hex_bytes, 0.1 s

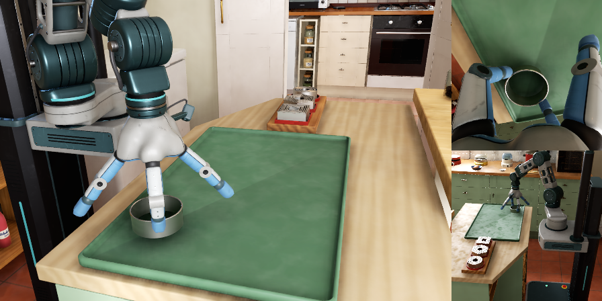R -124 338 597, 0 100 0, 21 0 -98, 82, tips 0 -50 157, 119 0 143, 0 51 157, -119 0 143. Base. Camera 383, -1 38 93, 100 3 0

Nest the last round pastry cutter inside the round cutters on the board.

80B7EF76C80080080094A8008008007E380081380080080081D800813800800800
